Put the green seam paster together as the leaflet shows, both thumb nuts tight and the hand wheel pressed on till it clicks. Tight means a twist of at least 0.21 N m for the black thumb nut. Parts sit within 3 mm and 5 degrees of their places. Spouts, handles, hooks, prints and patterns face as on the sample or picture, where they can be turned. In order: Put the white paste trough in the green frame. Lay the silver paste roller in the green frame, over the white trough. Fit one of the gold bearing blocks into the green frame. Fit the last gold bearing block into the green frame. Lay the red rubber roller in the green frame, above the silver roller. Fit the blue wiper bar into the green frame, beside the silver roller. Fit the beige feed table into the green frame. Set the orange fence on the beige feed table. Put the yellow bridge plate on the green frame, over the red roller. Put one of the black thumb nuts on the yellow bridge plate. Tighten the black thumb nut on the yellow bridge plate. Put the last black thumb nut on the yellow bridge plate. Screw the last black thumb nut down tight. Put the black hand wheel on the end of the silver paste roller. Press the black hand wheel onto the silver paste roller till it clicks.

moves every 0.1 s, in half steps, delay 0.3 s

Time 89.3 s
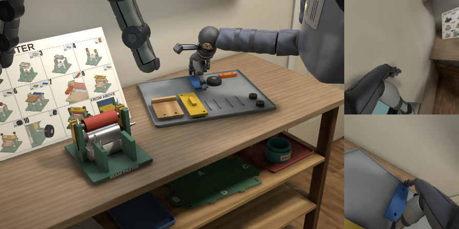C529 R519649581504600503475498597096t514480620i523617619m504616623r490540566l479539560e598596525 L482526321500600500599500489096t515512623i521394624m504394625r487393622l472396602e555533290

Rt501513505i501484507m502485502
hold
Ri501487505
Rt500507503i500496502m500498501
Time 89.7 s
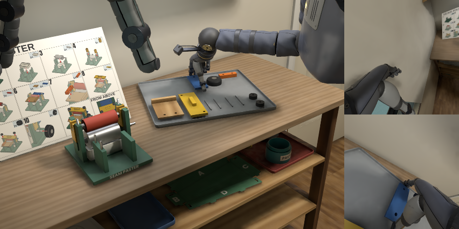C529 R519649581504600504475498597096t514482621i523614621m505613624r490540566l479539560e598596525 L482526320500600500599500489096t515512623i521394624m504394625r487393622l472396602e555533290

Rt500515504i500494502m500495501r500501498l500501498
Rt500522505i499491503m500492501r500500497l501500497
Rt501524506i499490503m500490501l501501497
Rr500500497l501501497
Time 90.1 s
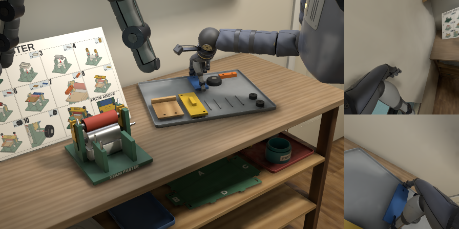C529 R518649581504600504475497597096t514484621i524608623m506607625r490540565l478539559e598596525 L482526320500600500599500489096t515512623i521394624m504394625r487393622l472396602e555533290

Rt501522506r500500497
Rt501522507l500500498
Ri500491503r500500497l500500498
R502488499
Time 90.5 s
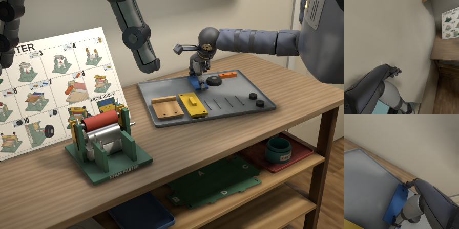C529 R518649581504600503475498597096t515485620i523607624m506606625r490540561l479540555e598596525 L482526320500600500599500489096t515512623i521394624m504394625r487393622l472396602e555533290

R502460499r500501497l500501498
R500430500e506484521
R498410501e504478528
R498410499t501523506i499492503r500501499l500501498e501480527
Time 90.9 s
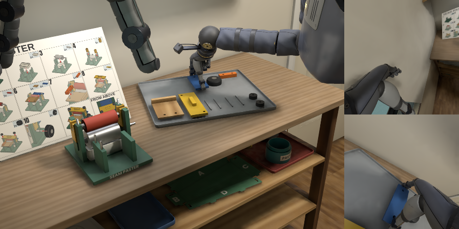C529 R519645581504600503475498597096t515485622i524607624m506606625r490540558l479540553e599595526 L482526321500600500599500489096t515512623i521394624m504394625r487393622l472396602e555533290

R494426493499496498500
R485452481499488498500
R472474466500480500500t500522505r499501499
R462488452500472500500
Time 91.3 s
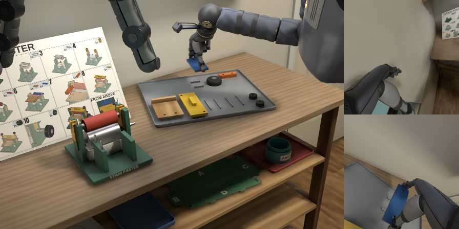C529 R518627580504600504474498597096t516486622i524608624m506607625r490542557l478542551e599591531 L482526320500600500599500489096t515512623i521394624m504394625r487393622l472396602e555533290

R454492444500468500500
R448492440498464501500
R448492438498462501500
R448492438500462500500
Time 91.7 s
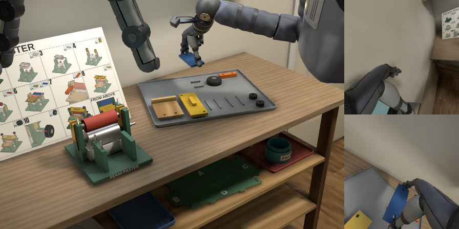C529 R510623571504600505456498590096t515486623i523608623m506607625r490542556l478542551e598590532 L482526321500600500599500489096t515512623i521394624m504394625r487393622l472396602e555533290

R448492438500464500500
R448492438498464501500e475494513
R448492438499464502500
R450492437499464502500
